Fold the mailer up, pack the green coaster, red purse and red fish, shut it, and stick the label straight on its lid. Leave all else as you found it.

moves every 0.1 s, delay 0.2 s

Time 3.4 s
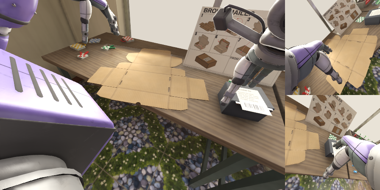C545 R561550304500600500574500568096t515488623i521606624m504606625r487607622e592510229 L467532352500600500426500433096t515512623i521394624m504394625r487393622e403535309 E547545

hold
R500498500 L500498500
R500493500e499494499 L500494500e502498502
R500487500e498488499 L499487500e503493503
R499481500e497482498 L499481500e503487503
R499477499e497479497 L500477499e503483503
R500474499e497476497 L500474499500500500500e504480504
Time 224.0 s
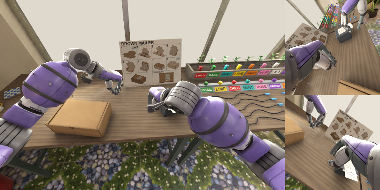C545 R512598329487598511479487597023t515528624i521565625m504566625r487566621e588584270 L471596349500600499414500448000t514462624i521452625m504451625r488449622e415570278 E499545

B503462506
B503464505
B503465505
B502466505
B502468505
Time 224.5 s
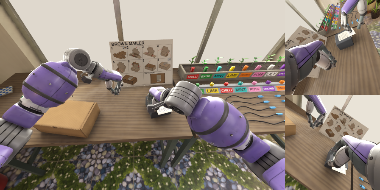C545 R512598329487598511479486597023t515528624i521565625m504566625r487566621e588584270 L471595349500600500414500448000t514462624i521452625m504451625r488449622e415570279 E499545

B502469505
B503471505
B502473505
B502475504
B502477503
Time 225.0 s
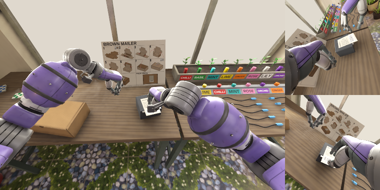C545 R513598329487599511479487597023t515528624i521565625m504566625r487566621e588584270 L471596349500600500414500448000t514462624i521452625m504451625r488449622e415570279 E499545

B502479503
Li500499500 B501481503
B501484503
B501486502
B501488502
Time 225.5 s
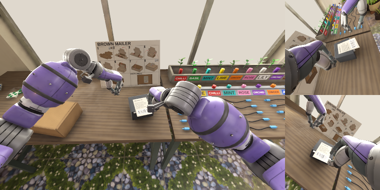C545 R512598329487599511479487597023t515528624i521565625m504566625r487566621e587584269 L471596349500600499414500448000t514462624i521452625m504451625r488449622e414570278 E499545

B501491502
B501493501
B500495501
hold
hold
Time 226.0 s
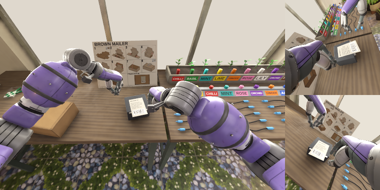C545 R513598329487599511479487597023t515528624i521565625m504566625r487566621e587584269 L471596349500600499414500448000t514462624i521452625m504451625r488449622e414570278 E499545

hold
hold
Li500498500
hold
hold
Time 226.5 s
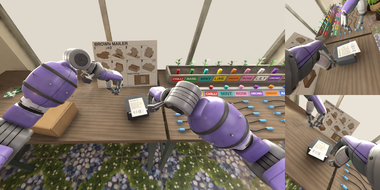C545 R513598329487599511479487597023t515528624i521565625m504566625r487566621e587584269 L471596349500600499414500448000t514462624i521452625m504451625r488449622e414570279 E499545

R498503497505500501500
R496506494510500501500
R494509491514501502500
R493510490517501503500
R493512488519501502500
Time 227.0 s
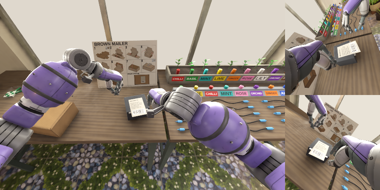C545 R511599328486597520479477595023t515528624i521565625m504566625r487566621e588588264 L471596349500600499414500448000t514462624i521452625m504451625r488449622e414570279 E499545

R493512488520501502500
R492511489519500503500
R493512490519500503500e500513468
R493512489519501502500e497512468
R493512490519501502500e493512468
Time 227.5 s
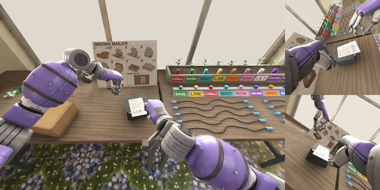C545 R507605323481583552483445582023t515528624i521565625m504566625r487566621e589596246 L471596349500600499414500448000t514462624i521452625m504451625r488449622e414570279 E499545

R492512490520501503500e491512469
R492513492519501503500e489510475
R490515502518501502500e484510487
R488515514516500501500
R489511521510500501500
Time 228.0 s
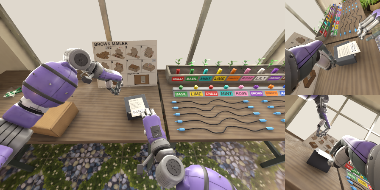C545 R503610319479560577487420559023t515528624i521565625m504566625r487566621e583602233 L471595349500600500414500448000t514462624i521452625m504451625r488449622e414570279 E499545

R493505522
R496501518 Lt500497499
R498500513
R499499507
hold
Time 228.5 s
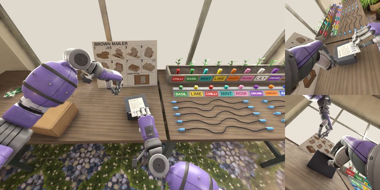C545 R499614329479550584488413549023t515528624i521565625m504566625r487566621e576604239 L471595349500600499414500448000t514462624i521452625m504451625r488449622e414570279 E499545

R500500500
Rt500502500i500498500m500498500r500497500 Lt501496499
Rt500504500i500496500m500496500r500495500
Rm500496500r500495500
Rt500503500i500496500m500495500r500495500
Rt500503500i500496500m500496500r500495500
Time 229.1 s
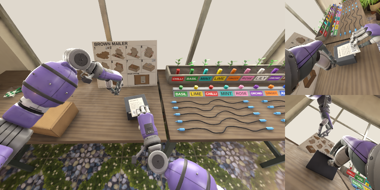C545 R498614330479550584488413549018t515531624i521563625m504563625r487563622e576604239 L471595349500600499414500448000t514462624i521452625m504451625r488449622e414570279 E499545

Rt500503500i500496500m500495500r500495500
Rt500503500i500496500m500495500r500495500
Rt500503500i500496500m500495500r500495500
Rt500503500i500495500m500495500r500495500
Rt500503500i500495500m500495500
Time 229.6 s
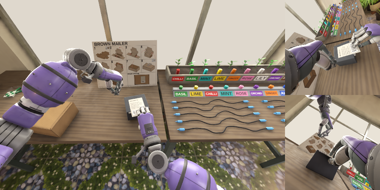C545 R498614330479550584488413549007t515535624i521557625m504556625r487555622e576604239 L471595349500600499414500448000t514462624i521452625m504451625r488449622e414570279 E499545

Rt500504500i500495500m500500499
Ri500500499m500501499
Rt500505499i500497499m500497499r500495500
Rt501510496i499493497m500495499r501498499
Rt501516494i499488496m500493498r501496498
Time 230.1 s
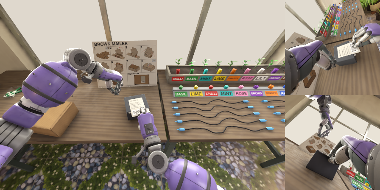C545 R498614330479550584488413549003t515537625i521554626m504554625r487552622e576604239 L471595349500600499414500448000t514462624i521452625m504451625r488449622e414570279 E499545

Rt502517493r501495498
Ri499490496r501497499
Rm501494497r501497498
Rt501515495r501496498
Rt501514495r500497498
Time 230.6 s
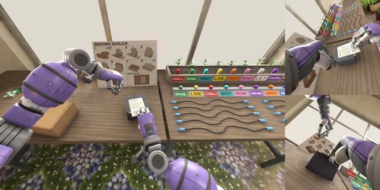C545 R498613330479550584488413548000t515539624i521552626m504553626r487550622e576604239 L471595349500600499414500448000t514462624i521452625m504451625r488449622e414570279 E499545

hold
R500502500
R501500497
R502497494
R503493488
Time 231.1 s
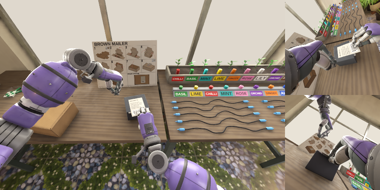C545 R499613330479550584488413548000t516539624i521552625m504552625r487550621e577604239 L471596349500600499414500448000t514462624i521452625m504451625r488449622e414570278 E499545

R504487482
R505475479
R505465481r501499500
R504456483e510496497
R504453488501501500500e507496504
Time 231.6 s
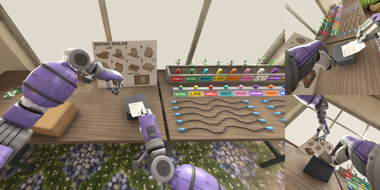C545 R501603322479550584488414549000t515541623i521551625m504551625r488548620e581603234 L471595349500600500414500448000t514462624i521452625m504451625r488449622e414570279 E499545

R508458502503503499500
R514471517504506498500
R519486529505509498500
R521495532506511497500
R514499521505507498500
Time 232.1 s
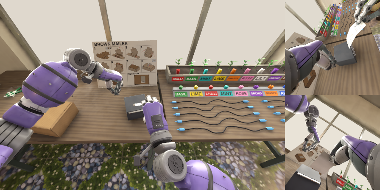C545 R507585326487546588490412545000t515541623i521551625m504551625r488548621e582602238 L471596349500600499414500448000t514462624i521452625m504451625r488449622e414570279 E499545

hold
R501500501
hold
hold
B500501500
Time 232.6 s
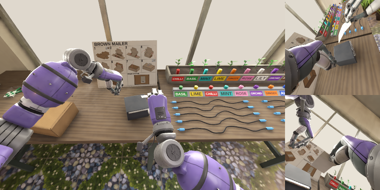C545 R511585331493543590491410542000t515541623i521551625m504551625r488548621e581602240 L471596349500600499414500448000t514462624i521452625m504451625r488449622e414570279 E499545

B500503499
Rt501511496i499490496m500494497 B499506499
B499509499
B499511498
B499513497
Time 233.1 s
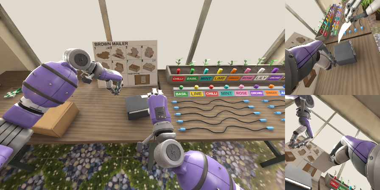C545 R511585331493543590491410542000t515540623i521551625m504551625r488548621e581602240 L471596349500600499414500448000t514462624i521452625m504451625r488449622e414570279 E499545

B498515497
B498517497
B498519497
B498521496
B497523496
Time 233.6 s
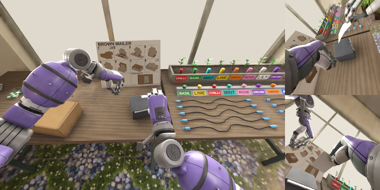C545 R511585331493543590491410542000t515540623i521551625m504551625r488548621e581602240 L471596349500600499414500448000t514462624i521452625m504451625r488449622e414570279 E499545

B497526495
B497528495
B497529495
Li500499500 B497531495
B497532494
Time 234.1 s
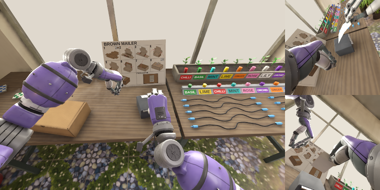C545 R511585331493543590491410542000t515540623i521551625m504551625r488548621e581602240 L471596349500600499414500448000t514462624i521452625m504451625r488449622e414570279 E499545

B497533494
B496535493
B496536493
B496537493
B496537494
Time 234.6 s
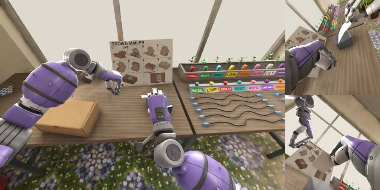C545 R511585331493543590491410542000t515540623i521551625m504551625r488548621e581602240 L471596349500600499414500448000t514462624i521452625m504451625r488449622e414570279 E499545

B496539493
B496540493
B496540493
B496541493
B496540492
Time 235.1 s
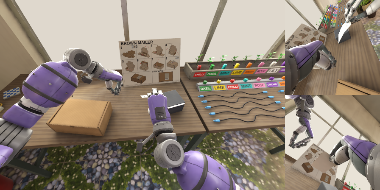C545 R511585331493543590491410542000t515540623i521551625m504551625r488548621e581602240 L471596349500600499414500448000t514462624i521452625m504451625r488449622e414570279 E499545

B496541492
B495542492
B495540493
Li501498500 B496541493
B496540493
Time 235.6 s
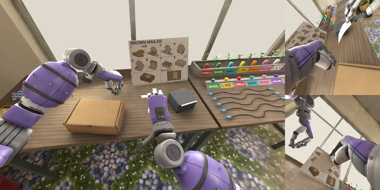C545 R511585331493543590491410542000t515540623i521551625m504551625r488548621e581602240 L471596349500600499414500448000t514462624i521452625m504451625r488449622e414570279 E499545

B496539493
Li500498500 B496539493
Li500498500 B496538493
Li500498500 B496538493
B496536493
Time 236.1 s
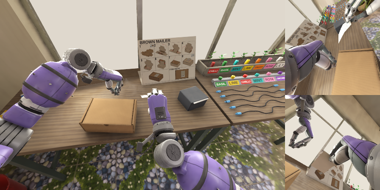C545 R511585331493543590491410542000t515540623i521551625m504551625r488548621e581602240 L471596349500600499414500448000t514462624i521452625m504451625r488449622e414570279 E499545

R500500500 B497535493
B497533494
B497532495
B496530495
B497529494
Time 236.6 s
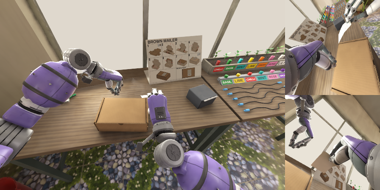C545 R511585331493543590491410542000t515540623i521551625m504551625r488548621e581602240 L471596349500600499414500448000t514462624i521452625m504451625r488449622e414570279 E499545

B497527495
B497524496
B497523496
B498521496
B498519496
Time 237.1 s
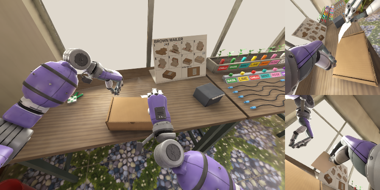C545 R511585331493543590491410542000t515540623i521551625m504551625r488548621e581602240 L471596349500600499414500448000t514462624i521452625m504451625r488449622e414570279 E499545

B498517497
B499514498
B499512498
B499510498
B499508498
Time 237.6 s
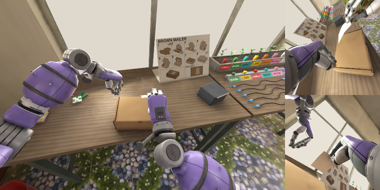C545 R511585331493543590491410542000t515540623i521551625m504551625r488548621e581602240 L471596349500600499414500448000t514462624i521452625m504451625r488449622e414570279 E499545

B499505499
hold
hold
hold
hold
